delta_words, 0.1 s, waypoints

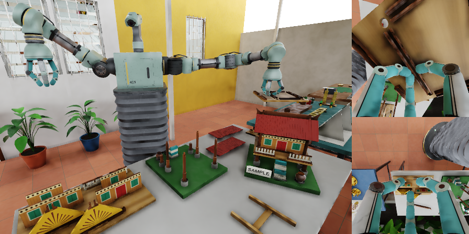R -540 89 721, 0 100 0, 99 0 13, 29, tips 0 -23 147, 20 11 147, -20 11 147. L 527 220 967, 1 100 0, 99 -1 -17, 7, tips 0 20 132, 5 -4 133, -6 -4 132. Base. Camera 530, -1 33 94, 100 2 0

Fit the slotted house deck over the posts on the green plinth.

R right 0 tipaway 0 open 1t500500500i500500500m500500500 L right 0 tipaway 0 open 1t500485491i482512482m518512483 B523515622
